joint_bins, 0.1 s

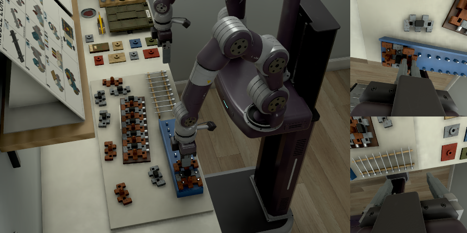R joints 17 2 17 132 0 28 -18, 302 -264 147, 0 0 -100, 0 -100 0, 94. L joints 10 8 31 120 1 22 -11, 333 236 89, -1 -1 -100, -1 -100 1, 12. Torso joints 722. Base. Camera 577 1196 1331, -15 -68 -72, -98 22 0

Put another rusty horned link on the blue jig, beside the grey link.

128 128 128 128 128 128 128 255 128 130 129 127 128 125 128 0 128 128 128 128
